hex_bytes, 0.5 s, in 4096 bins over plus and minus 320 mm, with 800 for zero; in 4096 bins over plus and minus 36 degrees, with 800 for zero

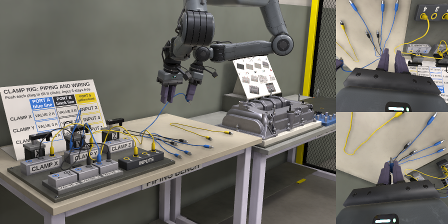R 106 343 1810, -24 97 -5, 20 0 -98, 12. L 2 312 1582, -13 97 19, -83 0 -55, 20. Base. Camera 537, 1 22 97, 100 -2 0

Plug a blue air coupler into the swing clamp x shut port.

800800800800800800FF887080891C7FEB1C7CDC857FF7FE800
